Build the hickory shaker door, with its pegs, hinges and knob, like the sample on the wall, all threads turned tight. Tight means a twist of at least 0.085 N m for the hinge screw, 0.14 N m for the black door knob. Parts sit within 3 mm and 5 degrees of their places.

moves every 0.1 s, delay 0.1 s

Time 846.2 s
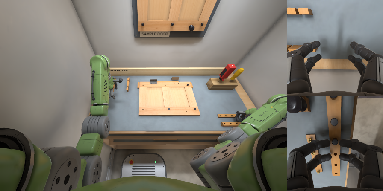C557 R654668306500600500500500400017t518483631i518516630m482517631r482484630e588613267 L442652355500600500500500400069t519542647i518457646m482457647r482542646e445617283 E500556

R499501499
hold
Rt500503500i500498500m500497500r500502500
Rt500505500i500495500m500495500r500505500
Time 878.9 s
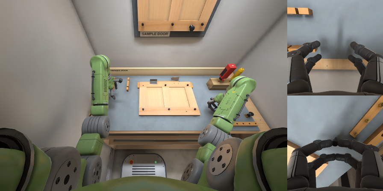C557 R613662330501600500560499420008t518488630i518512630m482506630r482495630e568613269 L443652355500600500500500400069t519542647i518457646m482457647r482542646e446617283 E500556

R451499520500503501500
R451499520500503501500
R451499520500503501500
R450498520500504501500
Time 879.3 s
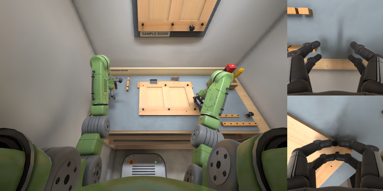C557 R591662339501600499556499417008t518488630i518512630m482506630r482495630e560615270 L443652355500600500500500400069t519542647i518457646m482457647r482542646e446617283 E500556

R450498521501504501500
R451499520501503501500
R451499520500503501500
R451498520500503500500
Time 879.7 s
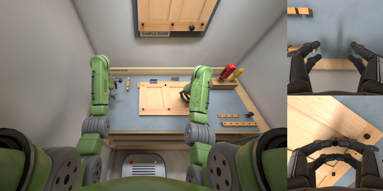C557 R569662348500600499552499414008t518488630i518512630m482506630r482495630e554616274 L443652355500600500500500400069t519542647i518457646m482457647r482542646e446617283 E500556

R451498520501503500500
R451499520501503501500
R451499520500503501500
R451498520500504501500
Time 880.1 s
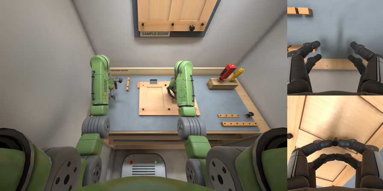C557 R548661357501600499548499412008t518488630i518512630m482506630r482495630e548616281 L443652355500600500500500400069t519542647i518457646m482457647r482542646e446617283 E500556

R452498520501504501500
R452498520501503500500
R452498520501503500500
R451498520501503501500
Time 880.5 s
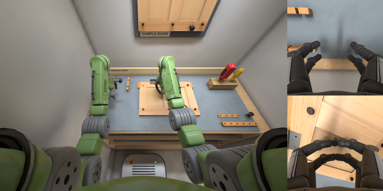C557 R529661365501600499543499410008t518488630i518512630m482506630r482495630e539613291 L443652354500600500500500400069t519542647i518457646m482457647r482542646e446617282 E500556

R451499520501503501500
R452498520501503501500
R453498520501503501500
R454498519501503501500
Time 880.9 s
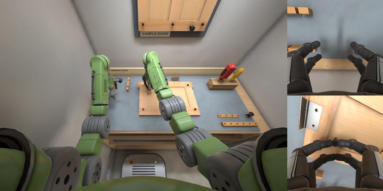C557 R507661374501600499539499408008t518488630i518512630m482506630r482495630e529608301 L443652354500600500500500400069t519542647i518457646m482457647r482542646e446617282 E500556

R458499518501503500500
R473503512
R488507505502501501500
R498507501
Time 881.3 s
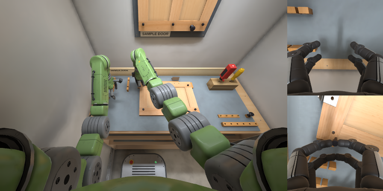C557 R489662382501600499535498406008t518488630i518512630m482506630r482495630e519596310 L443652354500600500500500400069t519542647i518457646m482457647r482542646e447617282 E500556

hold
hold
hold
R501499499
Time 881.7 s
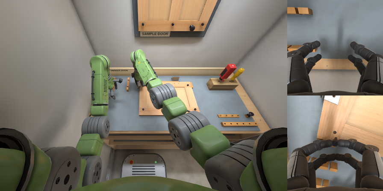C557 R488663382500600500535500406008t518488630i518512630m482506630r482495630e518597311 L443652354500600500500500400069t519542647i518457646m482457647r482542646e446617282 E500556

hold
R503500499t500514490i500480488m500481486r500519486
R506502500t500516489i500477486m500478484r500521484
R507503501i500476485m500478483r500522483
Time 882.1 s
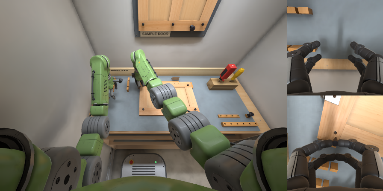C557 R489664383500600500535500406007t518489630i518512630m482506629r482495630e518597311 L443652354500600500500500400069t519542647i518457646m482457647r482542646e446617282 E500556

R508502501
R506502501
R503503500
R501502498
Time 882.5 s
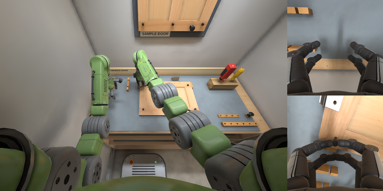C557 R491665384500600500535500406007t518489630i518512630m482505629r482495630e519597311 L443652354500600500500500400069t519542647i518457646m482457647r482542646e446617282 E500556

R500501497
hold
R501499497
R502500498
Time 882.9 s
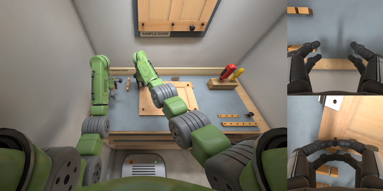C557 R491666384500600500535500406007t518489630i518512630m482505629r482495630e519597311 L443652354500600500500500400069t519542647i518457646m482457647r482542646e446617282 E500556

R503500499
R503500499
R502500500
R501500500
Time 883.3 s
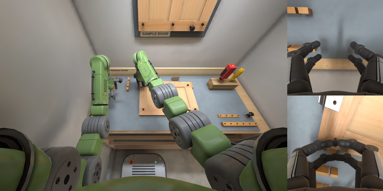C557 R492666384500600500535500406007t518489630i518512630m482505629r482495630e520597312 L443652354500600500500500400069t519542647i518457646m482457647r482542646e446617282 E500556

R500500500
R500501499
R501502498
R501503498t500508496i500487494m500488493r500512493
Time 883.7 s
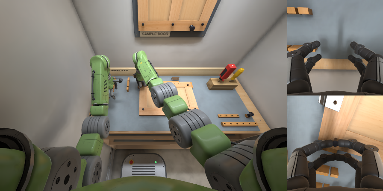C557 R491666384500600500535500406007t518489630i518512630m482505629r482495630e519597312 L443652354500600500500500400069t519542647i518457646m482457647r482542646e446617283 E500556

Rt500501500i500499500m500499500r500501500
Rt500499500i500500501m500501500r500499500
Rt500498499i500501500r500499499
Rt500498500i500501500m500501499r500499499
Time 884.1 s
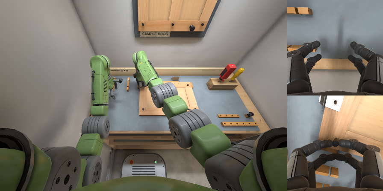C557 R492667384500600500535500406010t518488630i518514631m482507630r482494631e519597312 L443652355500600500500500400069t519542647i518457646m482457647r482542646e446617283 E500556

Rt500497500i500502500m500502500r500498500
Rt500493502i500506500m500510500r500490500
Rt500495500i500507499r500490500
Rt500498500i500504499
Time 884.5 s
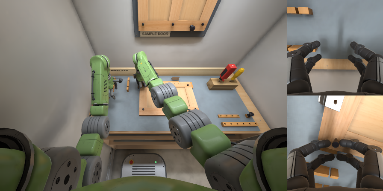C557 R492667384500600500535500406020t518482631i518518631m482512630r482488630e519597312 L443652354500600500500500400069t519542647i518457646m482457647r482542646e446617282 E500556

Ri500499500
hold
hold
R501494498r500499500
